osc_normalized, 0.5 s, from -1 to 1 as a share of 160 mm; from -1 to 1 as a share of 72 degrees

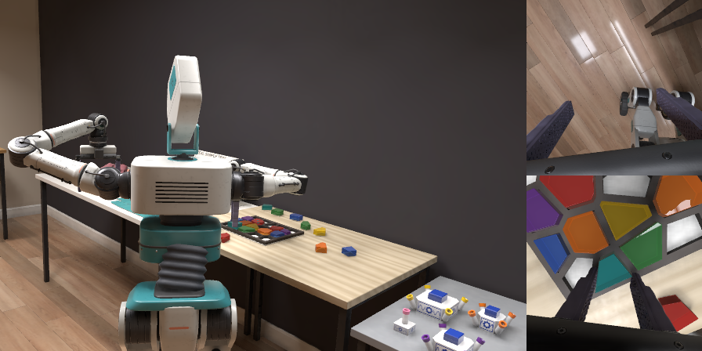R 465 -239 42, 0 0 -100, -100 1 0, 51. L 320 320 227, 0 0 -100, 24 -97 0, 128. Base. Camera -1549 9 656, 97 -18 -19, -17 -98 5

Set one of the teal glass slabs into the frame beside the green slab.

[0.002, -0.002, -0.057, 0.000, 0.000, 0.000, 0.33, 0.000, 0.000, 0.000, 0.000, 0.000, 0.000, -1.00, 0.000, 0.000, 0.000]
